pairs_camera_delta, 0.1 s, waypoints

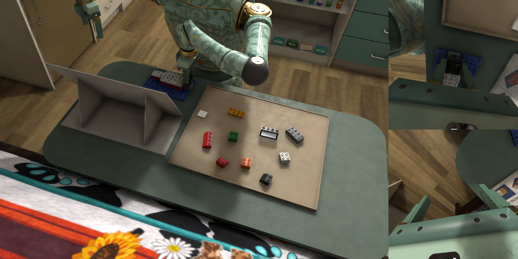R -408 -406 1336, -2 64 77, 64 60 -48, 110. L -24 -210 1343, -2 64 77, -38 71 -59, 30. Base. Camera 957, 2 -64 -77

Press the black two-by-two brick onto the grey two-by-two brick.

R: position x=+1 y=+0 z=+0 rotation rx=-0.1 ry=-0.2 rz=-0.8 | L: position x=-1 y=+4 z=+7 rotation rx=+0.2 ry=-0.2 rz=+0.2 grip=-10 | base forward=+0 left=+0 turn_left=+0.0
